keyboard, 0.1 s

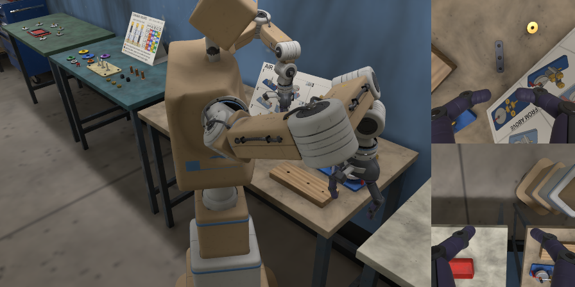R 284 637 670, 0 100 0, -63 0 77, 80, tips 0 -49 146, 0 48 147. L 228 804 1344, 0 100 0, 1 0 100, 30, tips 0 24 130, 0 -23 131. Base. Camera 1794, -4 55 83, 100 7 0

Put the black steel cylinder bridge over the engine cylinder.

L> a4 f12 s1
